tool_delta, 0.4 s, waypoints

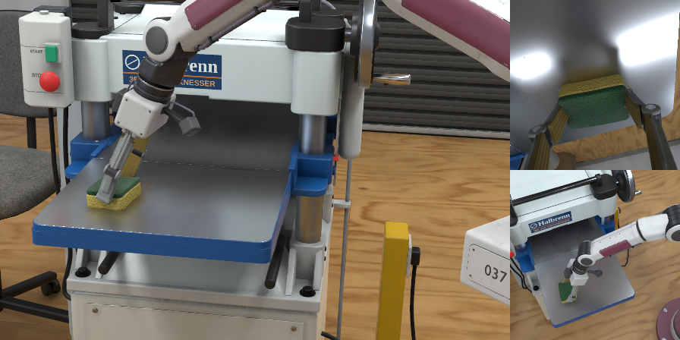R -224 528 1355, -36 93 10, -27 0 -96, 81. Camera 560, 1 35 94, 100 -2 0

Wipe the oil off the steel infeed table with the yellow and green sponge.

R490446500500500500499
